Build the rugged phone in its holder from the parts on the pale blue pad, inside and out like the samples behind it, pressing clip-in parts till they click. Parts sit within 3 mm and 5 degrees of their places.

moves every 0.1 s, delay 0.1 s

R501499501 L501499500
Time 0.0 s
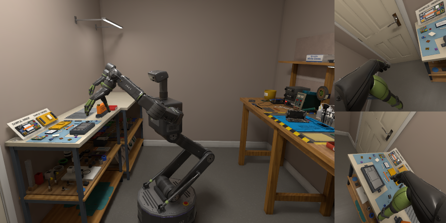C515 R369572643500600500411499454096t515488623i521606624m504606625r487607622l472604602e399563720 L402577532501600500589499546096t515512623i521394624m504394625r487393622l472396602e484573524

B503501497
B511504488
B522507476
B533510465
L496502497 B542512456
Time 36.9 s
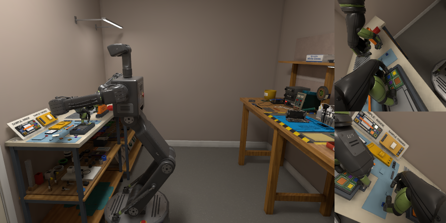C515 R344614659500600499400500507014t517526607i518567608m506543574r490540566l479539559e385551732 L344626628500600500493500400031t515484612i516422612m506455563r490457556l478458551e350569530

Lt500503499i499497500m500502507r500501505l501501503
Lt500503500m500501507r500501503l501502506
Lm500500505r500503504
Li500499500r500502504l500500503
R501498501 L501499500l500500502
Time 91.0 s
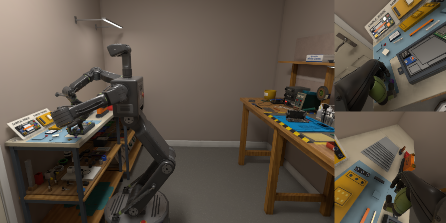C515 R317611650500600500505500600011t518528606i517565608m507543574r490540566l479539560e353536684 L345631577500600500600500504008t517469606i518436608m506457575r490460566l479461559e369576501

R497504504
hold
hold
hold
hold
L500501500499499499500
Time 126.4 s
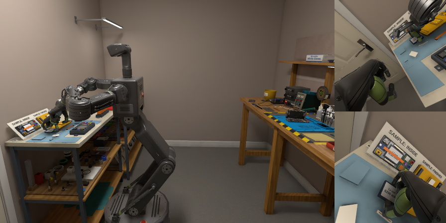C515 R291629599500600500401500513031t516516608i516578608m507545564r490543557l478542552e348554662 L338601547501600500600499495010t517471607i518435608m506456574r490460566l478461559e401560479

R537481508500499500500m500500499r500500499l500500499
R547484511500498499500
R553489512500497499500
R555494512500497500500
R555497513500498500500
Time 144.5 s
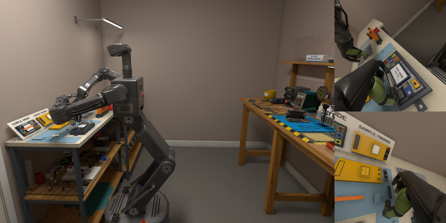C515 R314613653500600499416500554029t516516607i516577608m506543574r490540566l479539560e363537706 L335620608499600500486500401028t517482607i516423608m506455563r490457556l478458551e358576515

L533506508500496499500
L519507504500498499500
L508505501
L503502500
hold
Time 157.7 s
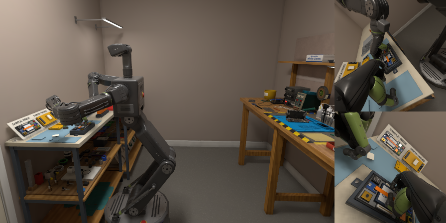C515 R338626611491600500400491504002t517535603i518561608m506543574r490540566l479539560e350546677 L340614570500600500494500400029t516484607i516422608m506456574r490460566l479461560e383569489

R500506502 L500498500
R499503502t503494508 L499494496
R498500502t503493507 L499491492
R499497501 L500496486
R500495501t502489504i499506500 L500502483
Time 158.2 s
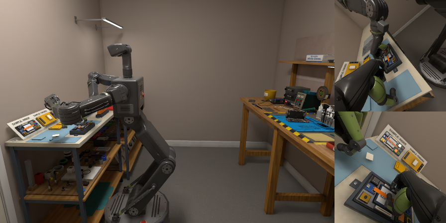C515 R338625612492600500400492504004t518533607i518561608m506543574r490540566l479539560e350545677 L340612568500600500494500400029t516484607i516422608m506456574r490460566l479461560e384568488

R496492503t501477502i498518500 L501504487
R489489507500500500500t496473502i497519503 L502503495
R476489515499500499500t496486500 L501501501
R464491521499500498500t497500498i499505502 L501500502
R456494525500500498500t499506498
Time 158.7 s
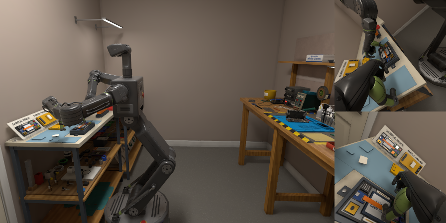C515 R330620615493600500400493504040t516507612i515580611m506543574r490540566l479539560e352542683 L340614562500600500494500400029t516484607i516422608m506456574r490460566l479461560e388568486

R452496525500500498500
R451500525500501498500
R452502526500501498500
R453506526499500498500e501506506 L501499501
R455508524499500498500
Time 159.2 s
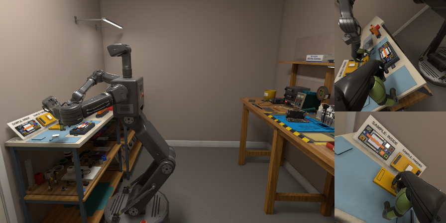C515 R303620629498600500400498504034t515513610i515580611m506543575r490540566l479539560e355542694 L340614562501600500494500400029t516484607i516422608m506456574r490460566l479461560e388568485

R466511519
R479512512500500500500
R491509506
R498506502
hold
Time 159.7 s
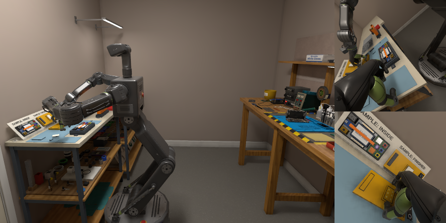C515 R289626636500600500400500504034t515513610i515580611m506543575r490540566l479539560e354546694 L339614563501600500494500400029t516484607i516422608m506456574r490460566l479461560e388568486

hold
hold
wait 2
R502503501
R502506501
R501507501
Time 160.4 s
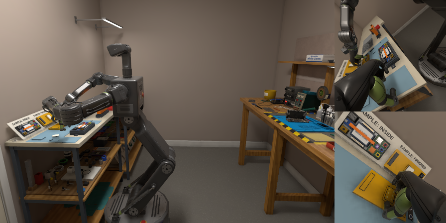C515 R289627635500600499400500504034t515513610i515580611m506543575r490540566l479539560e354547693 L340614562501600500494500400029t516484607i516422608m506456574r490460566l479461560e388568486

R501506501
hold
hold
Rt501505497i501495497
hold
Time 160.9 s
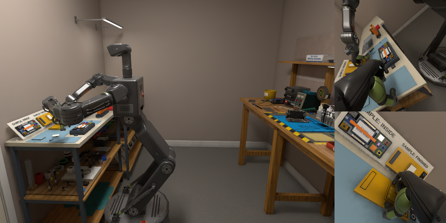C515 R289629635500600499400500504034t515513610i515580611m506543575r490540566l479539560e354549693 L340614562500600500494500400029t516484607i516422608m506456574r490460566l479461560e388568486

hold
Rt500501500i500499500
R501499501t500505500i501495500m500500497r500500498l500500498
Rt500510499i501490498r500500497l501500497
Rt501512498i502488497m500500497
Rm500500497r500500497l501501497
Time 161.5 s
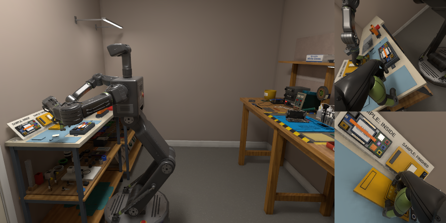C515 R289630635500600499400500504028t516517608i516577609m506543572r491540564l479539558e354549693 L340614563500600500494500400029t516484607i516422608m506456574r490460566l479461560e388568486

Rt501513496i502488495m500500497r500500497
Rm500500497l500500498
Rm500500497r499500497l500500498
L500498502t500494499i500505500
R501497501m500500497r500501497l500501498 L495495505500498500500
R501495501 L488493508500495500500i500505500
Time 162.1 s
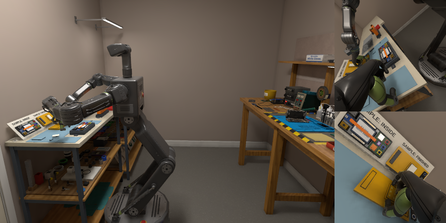C515 R289630635500600499400500504027t516518607i516577608m506544567r490540559l479540554e354549693 L339614563501600500494500400028t516483607i516423608m506456574r490460566l479461560e388568486

R501492501m500500497r500501498l500501498 L476495515500489500500t499500500i500501500
R501489501 L465500521500484500500t500498500i500503499m500500498r500500498l500499498e474501517
R501484501 L458508525500482500500t500503500i500501500m500501500r500500501l500499500e471503521
R502481500m500501499r500501499l500501499 L456514525500481501500t501500500i500504499m500500499r500500499l500500499
R506480498 L460523524499482501500i500500501m500500501r500500501l500500501
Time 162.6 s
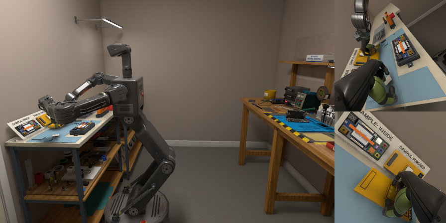C515 R289624636500600499400500504027t516518607i516577608m506544564r490541557l478541551e354546694 L321615573501600500520500402021t516479606i517428607m506457573r490460565l479460559e377569493

R513483496 L466530520499485501500
R527485490 L478530514500490501500t500499500l500500501
R540486485 L489525507500494501500i500499500
R549488481 L497516502
R553492479e500490493 L500508500
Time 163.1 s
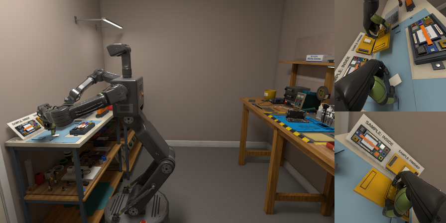C515 R302616630499600499400499504028t516518607i516577608m506544563r490542556l478542551e356540696 L308629580501600499539499408020t517478606i517428608m506456574r490460566l479461560e367575503

R554496478500500499500e498491489
R554499478e496493486
R554502478 L501499501
R552505480
R541507484
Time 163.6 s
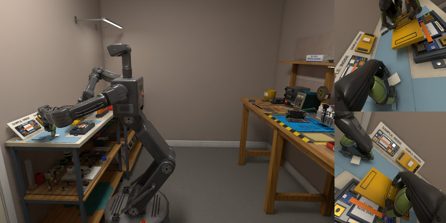C515 R329615620500600500400500504028t516518607i516577608m506544563r490542556l478542551e355536690 L308631580500600500539499408020t517478606i517428608m506456574r490460566l479461560e367576503

R528507489
R516506495
R507505499
hold
R501500501
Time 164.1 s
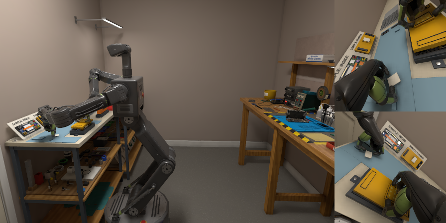C515 R342620615500600500400500505028t516518607i516577608m506544563r490542556l478542551e352538682 L308631580500600500539499408020t517478606i517428608m506456574r490460566l479461560e367576503

hold
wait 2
R501501500
R501504500
R501507501
R501507501
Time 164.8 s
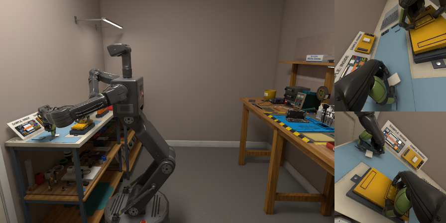C515 R342621614500600500400500504028t516518607i516577608m506544563r490542556l478542551e352539681 L308631580500600500539499408020t517478606i517428608m506456574r490460566l479461560e367576503

R501505501
R501503501t500509497i501491497r500501500
Rt500503499i500497499
Rt500499500i500501500r500499500
Rt499496502i499503502r500499500
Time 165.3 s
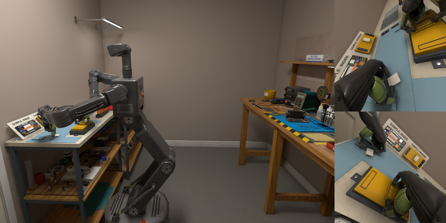C515 R342624615500600500400500504028t516518607i516578608m506544563r490543556l478542551e351541681 L308631580500600500539499408020t517478606i517428608m506456574r490460566l479461560e367576503

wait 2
Ri500501501
R501499501
R501498501i500501501
R501494501
R501490501
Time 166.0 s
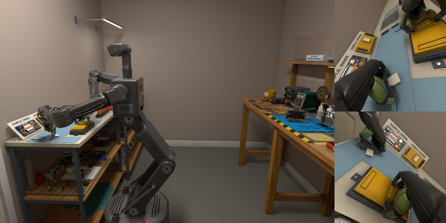C515 R342623614500600500400500504033t515514609i515580610m506544563r491542556l478542551e351541681 L308631580500600500539499408020t517478606i517428608m506456574r490460566l479461560e367576503

R501491501i500499500m500499505r500499504l500499501
Ri500499499m500499507l501498505
Rm500499508r500499507l500498504
Rt500500499m500500506l501498506
Rm500500504r499500504
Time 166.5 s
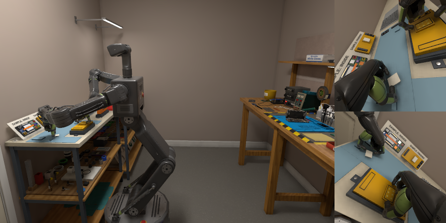C515 R342620615500600500400500504033t515514609i515580610m506543568r491541559l478540554e352539681 L308631580500600500539499408020t517478606i517428608m506456574r490460566l479461560e367576503

Rl501500504
R500499500r500500502l500500502
R492499500500500501500m500500501r500500502 L501501501
R484499501500500502500 L500503500
R481499501500500503500 L500503500
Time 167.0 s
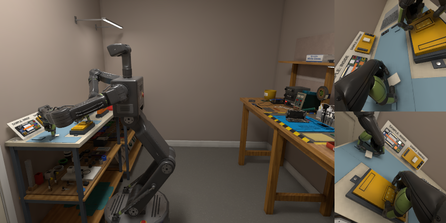C515 R341620614500600500400500504032t515514608i515580609m506543574r490540565l479539559e352539681 L308631580500600500539499408020t517478606i517428608m506456574r490460566l479461560e367576503

R483499501500500503500 L501502501500500499500t501495500i501505500
R490499501
R497501501 Li500505500
R501504500 L501499501t500498500i500505500
R503506500 Lt499503500i500501500
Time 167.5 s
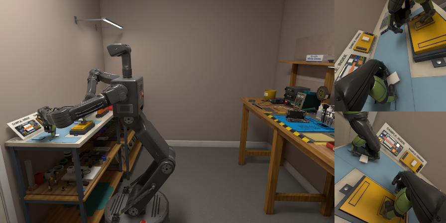C515 R333621614497600500400497505032t515514608i515580609m506543574r490540566l479539559e352540682 L308633580501600500539499408014t518474606i517433608m506456574r490460566l479461560e367577504

R502506501 Lt499500499i500503498m500500499r500500499l500500499
R502507501 Lt500497498i501505497m500500497r500500497l500500497
R502509502t501499502 Lt500494498i501507497l501500497
R502512502 Lm500500497r500500497
R502514502t502497503 Lm500500497r500500497l501499498
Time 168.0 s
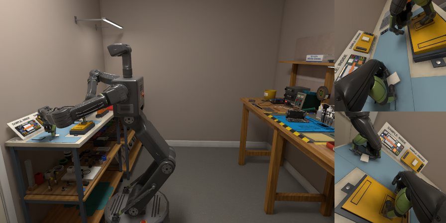C515 R334622614497600500400497504030t514516607i515580609m506543574r490540566l479539559e352541682 L308633580501600500539499408014t517474606i517434607m506456572r490460563l479461557e367577504

R502516503t503496503 Lm500500497l501499498
R501516503t504495504 Lm500500497r500500497l500500498
Rt504494504 Lm500500497r500500497l500500498
Rt505493504
Rt505492505 Lm500500497r500499498l500499498
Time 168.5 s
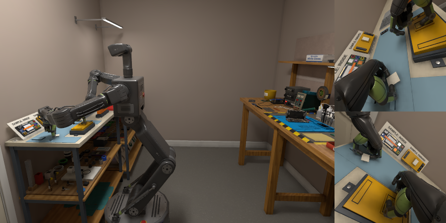C515 R334622614497600499400497504029t513517606i515580609m506543574r490540566l479539559e351542681 L308633580501600500539499408014t517474607i517434608m506456568r490460560l479460555e367577504

Rt506492505
Rt506492505
Rt506491505 Lm500499498r499499498l500499498
Rt507491505
Rt507490505 L499500500
L498500500r500498499
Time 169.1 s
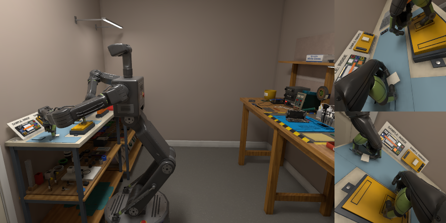C515 R334622614498600499400498504031t514516607i515580609m506543574r490540566l479539559e351541682 L308633580501600500539499408014t517474607i517434608m506456563r490459556l478458551e367577504

Rt507490505
Rt508491505
Rt508491505
Rt508491505
R503514502
R501508502t508491505
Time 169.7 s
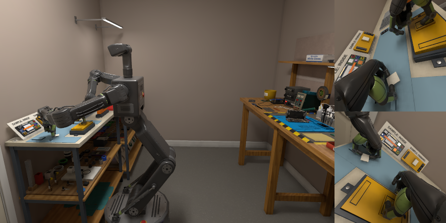C515 R333622614498600499400498504032t515515608i515580609m506543574r490540566l479539559e352541682 L308633580501600500539499408015t517474607i517434608m506455563r490457556l478458551e367577504

R501502501t508491505
R502497500
R504494500e501493496
R504493499t505495501e501493497
R503494499t501499500
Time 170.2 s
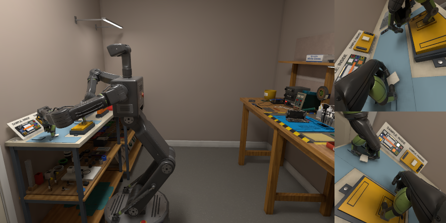C515 R333620615498600500400498504038t520508612i515580609m506543574r490540566l479539559e352539682 L307633580502600500539499408015t517474607i517434608m506455563r490457556l478458551e367577504

R501496500t495506497
Rt493507497
Rt495506497
hold
R500497504500503500500t501511497i502488498
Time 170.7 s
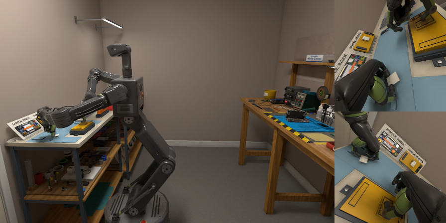C515 R333619614497600500400497504033t516513609i515580609m506543574r490540566l479539559e352538682 L307633580501600500539499408015t517474607i517434608m506455563r490457556l478458551e367577504

R498492510500507500500t501512497
R493490519499515500500t501511498 L501498501
R489491530499524500500t501508499i501495500 L501495501
R485494539499531500500t500505500i500495500 L502490502500501501500
R483496543500534500500t500504500i500495500 L503484503e498491499
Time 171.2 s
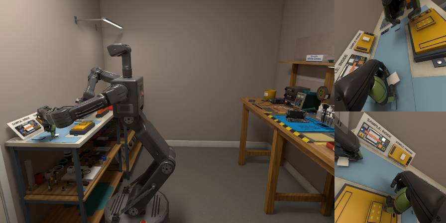C515 R329615624497600500405497532013t517527607i518567608m506543574r490540566l479539559e354537685 L307632580501600500539499408015t517474607i517434608m506455563r490457556l478458551e367577504

R483500545500536500500t499496500i500499500 L509479510500503500500
R483502546500537500500t500499499i501496499m500500499r500500499l500500499 L518476519500507500500
R482505546499537499500t500502500i500499500m500501500r500499500l501500500 L526476529500511500500
R482508545499536499500r500500501 L531480537500514500500
R483513545500536499500t500501500i500499500r500500501 L535487541500515500500
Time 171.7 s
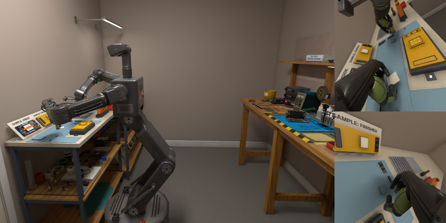C515 R320616646498600500442499581010t517528606i518562607m506543574r490540565l479539559e355540693 L314622587500600500530500404015t517474607i517434608m506455563r490457556l478458551e365573504

R483519544500535499500t501502498i501496498m500500498r500501498l500500499 L536492541500515500500
R486523537500529500500t500501500i500501500m500499500r500500499l500500501 L536496540500515499500e484499523
R491524524500519500500i499501500m500500501 L536500540500515499500
R496519512500510500500i499502501r500500501l500500501 L532503535500513500500
R499511504 L524506525500510500500
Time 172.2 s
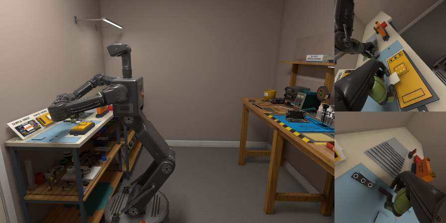C515 R311628667500600499497501600007t517531606i518562607m506543574r490540565l479539560e355550696 L334618612501600499499499400015t517474607i517434608m506455563r490457556l478458551e357572515

R501504500500501501500 L515506514500506500500
L507505506
R501499499 L503503502501501500500
hold
hold
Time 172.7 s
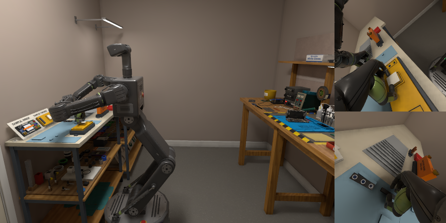C515 R311631667499600499499501600007t517531607i518563608m506544574r490540566l479539560e355552696 L340621617501600499491499400015t517474607i517434608m506455563r490457556l478458551e355575521

hold
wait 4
R501499499 L503499499
hold
hold
hold
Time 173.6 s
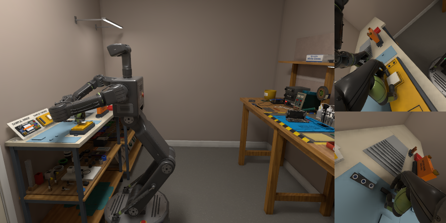C515 R310631667499600499499501600007t517531607i518563608m506544574r490540566l479539560e355552696 L340621617500600500491500400015t517474607i517434608m506455563r490457556l478458551e355575521

L501500500500499500500
L502501499
L502502499
L501502499t499494497i501507498
L501502500
L501502500t499496498i501505499
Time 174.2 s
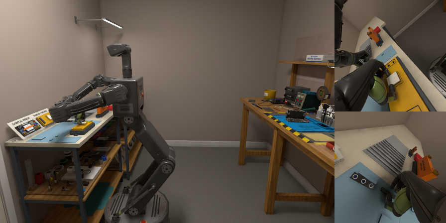C515 R311631667499600499499501600007t517531607i518563608m506544574r490540566l479539560e355552696 L340622617501600500491500400014t517474607i517434608m506455563r490457556l478458551e355576520

Lt500499500i500502499
Lt501502500i500499499
Lt500504500i499497499
Lt500504500
Lt500502500i500497500m500501504r500502504l500501503
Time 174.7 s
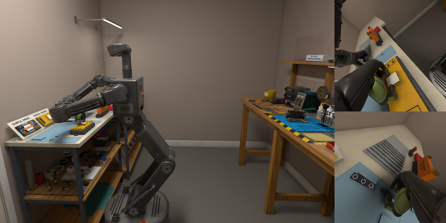C515 R311631667499600499499501600007t517531607i518563608m506544574r490540566l479539560e355552696 L340623617501600499492500400016t517475607i517432608m506455563r490457556l478458551e355576521

Lm500502507
L502498500i500499500m500501509r500502507l501502506
L501497500l500501503
L501496500m500499504
L501495500m500500502r500500502l500500502
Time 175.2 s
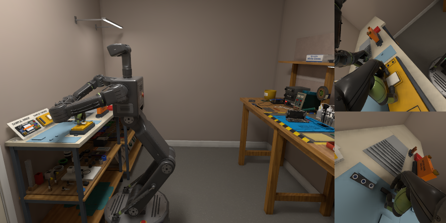C515 R311631667499600499499501600007t517531607i518563608m506544574r490540566l479539560e355552696 L340623617501600500492500400019t517477607i517429608m506457572r490459562l478460556e355576520

Lm500500502r500500502
Lr500500502
Lr500500502l501500502
hold
hold
R501501499501500499500 L507498511502500500500
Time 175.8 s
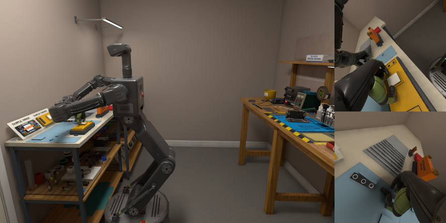C515 R310631667499600499499501600007t517531607i518563608m506544574r490540566l479539560e355552696 L340622617501600500492500400019t517477607i517429608m506457574r490459566l479460559e355575521

R502503499501501499500 L512497521503500500500
R502504500 L509498516502500500500
R501504501t500505500i500495500 L504501505
L501504500
L501505498
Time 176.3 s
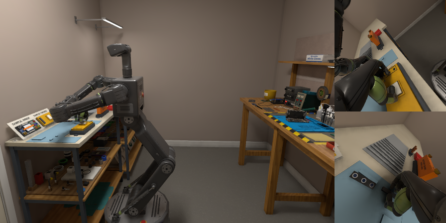C515 R311633667501600500500500600004t517533607i518561608m506544574r490540566l479539560e354553695 L344622623501600502492502400019t517477607i517429608m506457574r490459566l479460559e354577524

Ri500495500 L501505498
R501499499t500498499i500499499 L501507498
Rt501500498i501497498m500500498r500500499l500500499 L501508499
Rt501504497i501496497m500500497r500500497l501500497 L501510499
Ri501495497m500500497 L501512498
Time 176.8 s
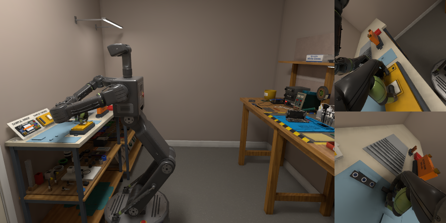C515 R311633667500600500500500600002t517534606i518557607m506544574r490540566l479539560e354553695 L343623623500600502492502400018t516476604i517429608m506457574r490459566l479460559e354577524

Rt501506498i501494498m500500497r500500497 L501513498
Rt500506497m500500497r500500497l501500497 L501513499
Rm500500497 Lt501503505
Rt500507497i501494497m500500497r500500497 Lt501504505
Rm500500497r500500497l500500498 Lt501504506
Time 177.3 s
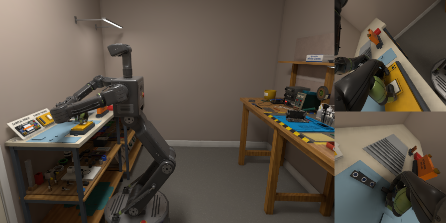C515 R311633667500600500500500600001t517534606i519557608m507544569r490540561l480539555e354554695 L343623622500600502492502400017t516475603i517429608m506457574r490459566l479460559e354578524

Lt501505506
Rm500500497r500501497l500501498 Lt501505507
Lt501506507
Lt501506507
R500499501m500501498r499501499l500501499 Lt501507508
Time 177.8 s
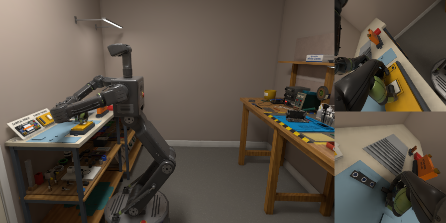C515 R311633667500600500500500600001t517534607i519557608m507544565r491541557l479540553e354554695 L343623623500600502492502400017t517475604i517429608m506457574r490459566l479460559e354578524

R499500501
hold
Rr500502499l500501499
hold
Lt501507506
L501512498
L501507499
